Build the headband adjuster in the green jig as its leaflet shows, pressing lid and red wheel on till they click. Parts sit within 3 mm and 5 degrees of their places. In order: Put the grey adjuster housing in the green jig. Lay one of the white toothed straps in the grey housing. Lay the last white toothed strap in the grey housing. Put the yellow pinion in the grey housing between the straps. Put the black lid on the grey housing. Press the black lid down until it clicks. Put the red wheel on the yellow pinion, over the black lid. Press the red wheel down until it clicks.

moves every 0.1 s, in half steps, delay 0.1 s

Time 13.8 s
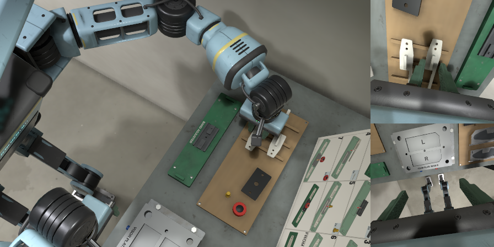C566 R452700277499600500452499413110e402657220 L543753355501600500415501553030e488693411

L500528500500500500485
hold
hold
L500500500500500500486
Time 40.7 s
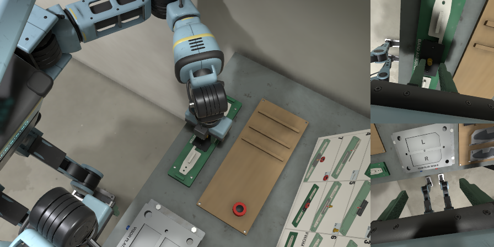C566 R452700277499600500452499413110e402657220 L509753352501600499585499447036e482694425

L540496404e537498400
L540500402e529496401
L540500402
L538502404500498500500
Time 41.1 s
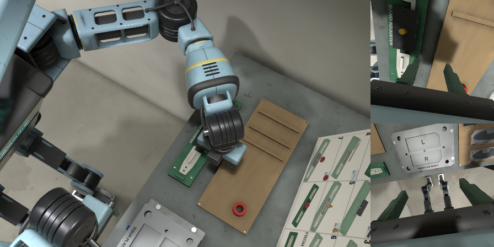C566 R452700277499600500451499413110e402657220 L517751332501600499585499447052e490693405

L540502404
L538504406
L531512423
L523522445
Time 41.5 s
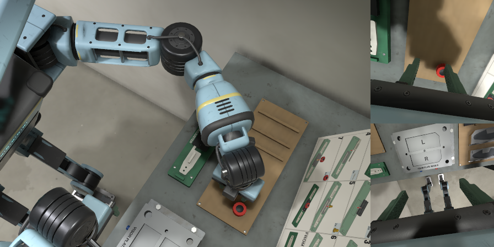C566 R452700277499600500452499413110e402657220 L525751311500600500585500448052e491694381

L514518473
hold
L500500500
L500500500
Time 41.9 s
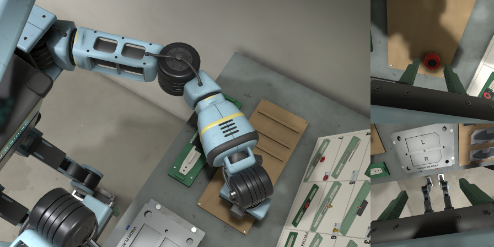C566 R452700277499600500452499413110e402657220 L528754303500600500585499448052e490695372

L500502500500500500496
L500512500
L500522500
L500526500500498498500
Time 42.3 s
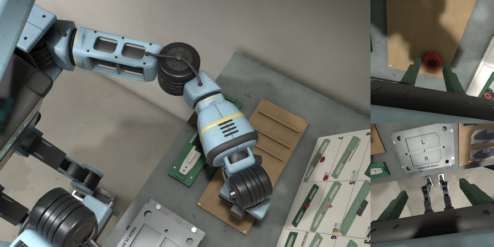C566 R452700277499600500452499413110e402657220 L528755303501600500585499448048e490696372

L500524500
L500514502
hold
hold
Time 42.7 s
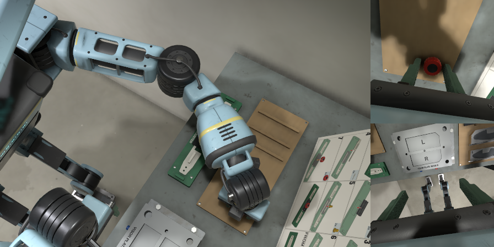C566 R452700277499600500452499413110e402657220 L528760304501600499586499449048e490698372

L500500500500500500496
hold
hold
hold
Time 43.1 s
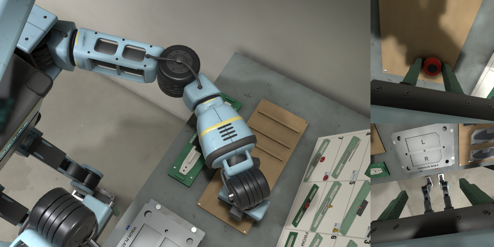C566 R452700277499600500452499413110e402657220 L528759304501600499586499449044e490698372

L500500500500500500460
L500500500500500500460
L500500500500500500490
L500500500500500500490
L500500500500500500490
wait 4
L500474500
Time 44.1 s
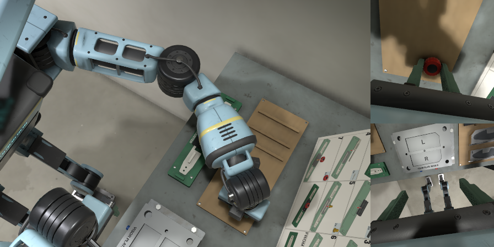C566 R452700277499600500452499413110e402657220 L528760304501600499586499449035e490698372

L497448507
L485446533
L475462563
L468480583
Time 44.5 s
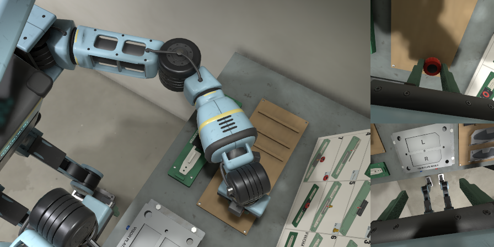C566 R452700277499600500452499413110e402657220 L526751306502600499586498449035e491694376

L465492589
L463500588500502502500
L463502590e486494596
L463502590
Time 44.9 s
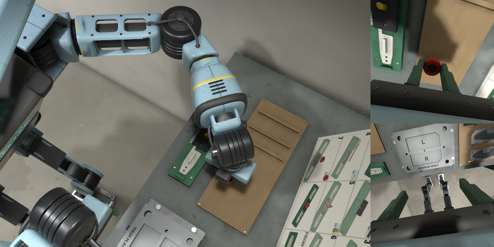C566 R452700277499600500452499413110e402657220 L519749325502600499585498448035e491693398

L463500590
L463500588
L466504583500502502500
L473514566
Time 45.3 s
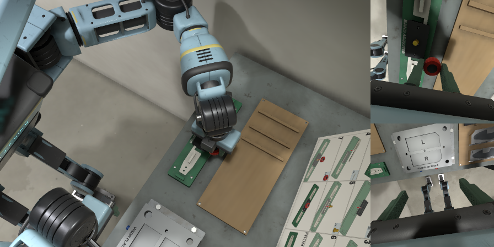C566 R452700277499600500452499413110e402657220 L511749344502600499585498448035e485693418

L483520542
L493514519
hold
hold
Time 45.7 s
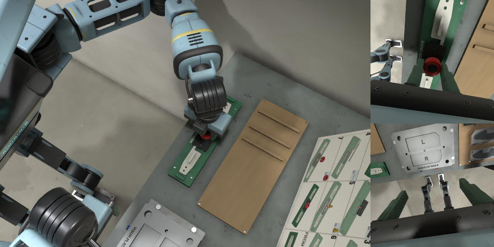C566 R452700277499600500452499413110e402657220 L507752354501600499585499447035e481693428

L500506500
L500512500
L500514500
L500512500500500498500
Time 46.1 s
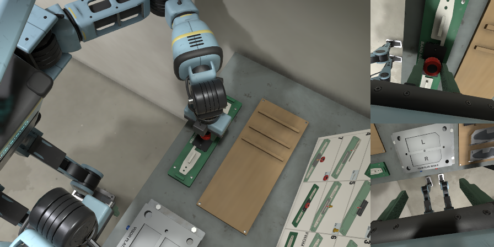C566 R452700277499600500452499413110e402657220 L507753354501600499585499447035e481694428

L500512500
L500512500
L500508500
hold
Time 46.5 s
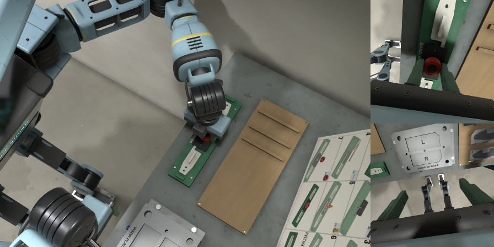C566 R452700277499600500452499413110e402657220 L507756354501600499585498447035e481695428

hold
L500500500500500500510
L500500500500500500509
hold
hold
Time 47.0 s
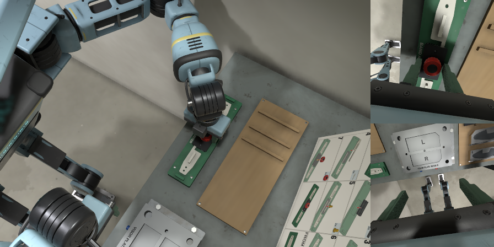C566 R452700277499600500452499413110e402657220 L507756354502600499585498447044e481695428

L500492500
L500478500
L500474500
L500482498500500502500
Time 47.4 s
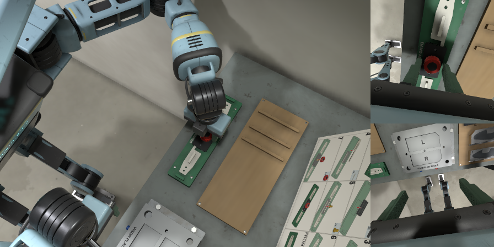C566 R452700277499600500452499413110e402657220 L507753354502600499585498447044e481694428

L500490498
hold
hold
L500502500500500500469
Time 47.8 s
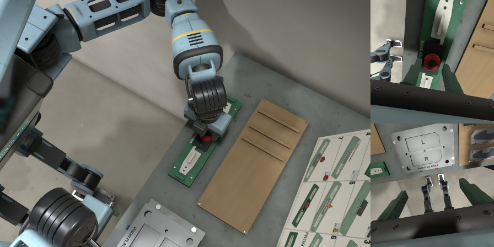C566 R452700277499600500452499413110e402657220 L507751354501600499585499447044e481693428

hold
L500500500
hold
L500500500
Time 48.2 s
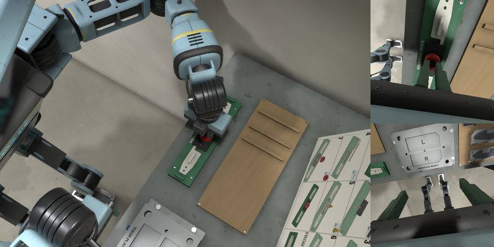C566 R452700277499600500452499413110e402657220 L507751354501600499585499447013e481694428

L500506500
L500512502
L500516502
L500518500
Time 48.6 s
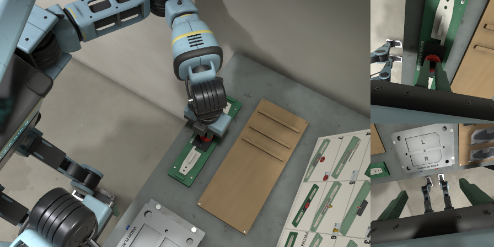C566 R452700277499600500452499413110e402657220 L507753354501600499585499447013e481694428

L500526500e500500500
L500532500
L500536502
L500538502
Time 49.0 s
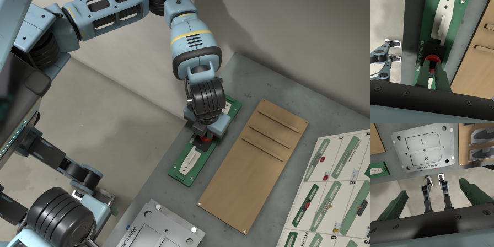C566 R452700277500600500452500413110e402657220 L507753354502600499585498447013e481693428

L500540502
L500538502
L500528502
L500516502
L500510502
L500504502
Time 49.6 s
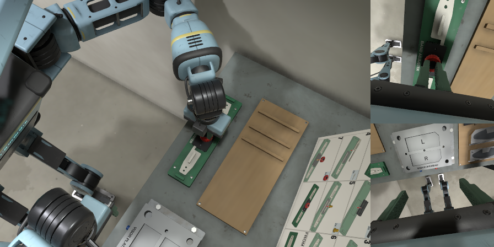C566 R452700277499600500451499413110e402657220 L507753354501600499585499447013e481693428

hold
L500504500
hold
hold
L500482500
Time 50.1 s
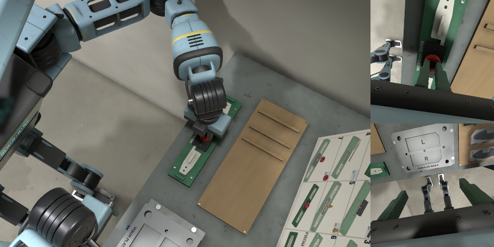C566 R452700277499600500451499413110e402657220 L507753354501600499585499447013e481693428

L498458502500500500540
L495434505500500500540
L487422508500500500540
L476422514500500500540
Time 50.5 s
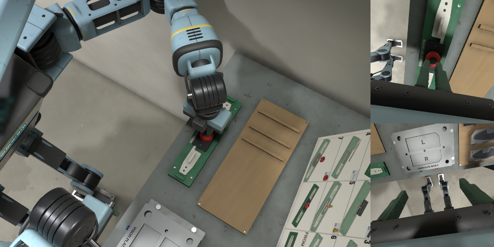C566 R452700277499600500452499413110e402657220 L507745355501600499585499447013e480691429

L469430520500500500540
L469440520500500500540
L474454517500500502540
L485476509500500502540
